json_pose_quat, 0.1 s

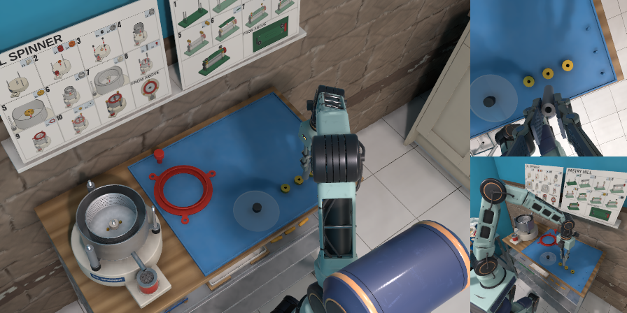R 319 -352 165, 0 -1 -100, -39 -92 1, 19. Base. Camera -3 525 1445, 32 -48 -82, -78 -62 6
{"arm": {"position": [0.319, -0.352, 0.165], "rotation": [0.006, 0.980, -0.199, 0.001], "gripper": 0.019}, "base": [0.000, 0.000, 0.000]}

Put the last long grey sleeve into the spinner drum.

{"arm": {"position": [0.342, -0.306, 0.183], "rotation": [0.000, 0.992, -0.130, 0.001], "gripper": 0.000}}
